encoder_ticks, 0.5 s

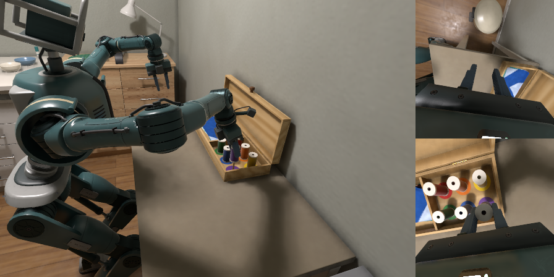R joints 113 40 -113 95 -89 69 -126, 558 -196 894, 34 0 -94, 1 -100 1, 32. L joints 131 70 -110 121 104 -93 -41, 386 301 968, 17 0 -98, 98 0 17, 36. Torso joints 263. Base. Camera 230 -833 1354, 29 81 -51, 95 -30 5
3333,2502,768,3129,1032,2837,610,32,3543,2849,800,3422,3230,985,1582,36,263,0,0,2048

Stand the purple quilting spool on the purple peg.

3326,2502,765,3129,1025,2831,613,26,3543,2849,800,3422,3230,985,1582,36,263,0,0,2048
